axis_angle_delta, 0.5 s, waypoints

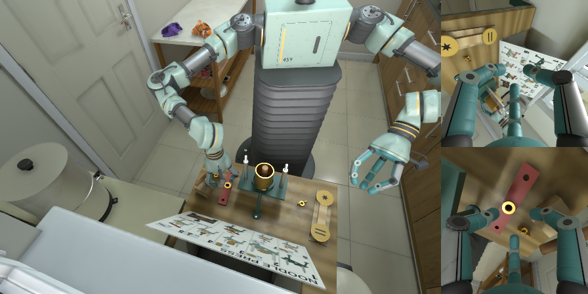R 484 -290 65, 2 9 -100, -23 -97 -9, 53, tips 0 -35 147, 30 17 147, -30 17 147. L 588 118 220, 59 -49 -64, 81 41 42, 31, tips 0 24 147, 21 -12 147, -21 -11 146. Base. Camera 904 -208 774, -62 -11 -77, -7 99 -8

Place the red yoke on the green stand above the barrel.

right position: 0.3 1.0 -5.2; rotation: 0.11 0.99 -0.10 0.2; gripper: 5.3; thumb: 0.0 0.0 0.0; index: 0.0 0.0 0.0; middle: 0.0 0.0 0.0
left position: 0.0 0.0 0.0; gripper: 3.2; thumb: 0.0 -0.1 0.0; index: 0.0 0.0 0.0; middle: 0.0 0.0 0.0
base: 0.0 0.0 0.0
